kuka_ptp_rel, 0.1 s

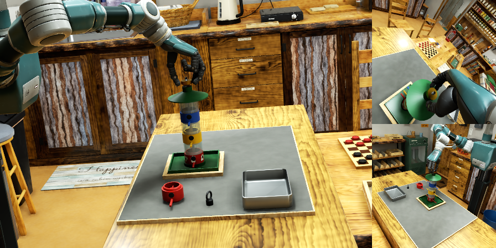R joints 120 33 -112 102 -95 56 -128, 580 -20 275, -1 0 -100, 94 34 -1, 33, tips 15 23 124, 24 71 126, 6 71 125, -10 41 64, -21 39 57. Torso joints 730. Base. Camera 790 -1610 644, -13 95 -30, 99 11 -10

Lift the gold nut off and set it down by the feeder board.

PTP_REL {A1 1.61, A2 -3.77, A3 -1.54, A4 -1.20, A5 0.60, A6 5.80, A7 11.66}
GRIP(33.5)
SET_ring({ring_x 1.0, ring_y -0.1, ring_z 0.9})
SET_torso({t1 -1.1})
